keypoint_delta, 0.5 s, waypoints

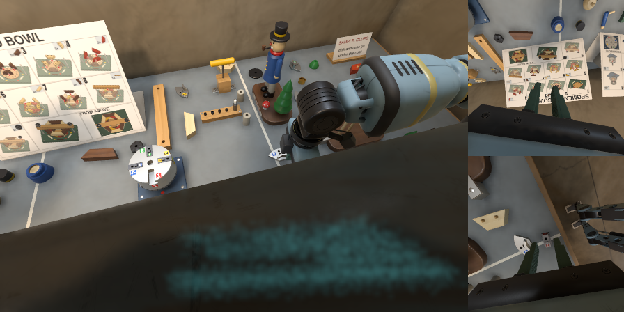R 152 482 257, 0 100 0, 3 0 -100, 30. L -476 225 242, -14 82 56, -98 -19 4, 21. Base. Head -15 60. Camera 540, 0 87 50, 100 0 0

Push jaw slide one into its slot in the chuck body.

R507536502499501498500501498 L500500500 B500500500
